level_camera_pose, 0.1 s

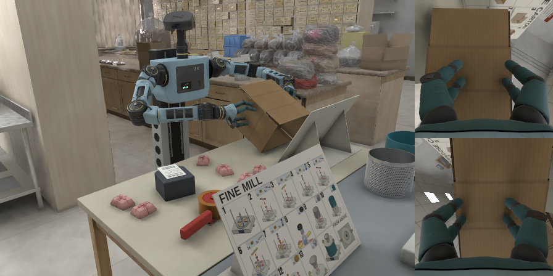R 176 398 1481, 89 17 43, -35 86 38, 70, tips 19 -43 131, 19 43 131, -19 44 131, -19 -42 131. L 403 395 1696, -27 29 -92, 35 -86 -38, 70, tips 19 43 131, 19 -43 131, -19 -43 131, -19 43 131. Base. Camera 1396, -1 33 95, 100 3 0
R544600620589517543465586538070t500500500i500500500m500500500r500500500 L601599674473529408535414462070t500500500i500500500m500500500r500500500 B500500500

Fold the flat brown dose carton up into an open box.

R542597618585525546452570553069m500499500r500499501 L598596670467541415548430448070t500501500i500501500m500501500r500501500
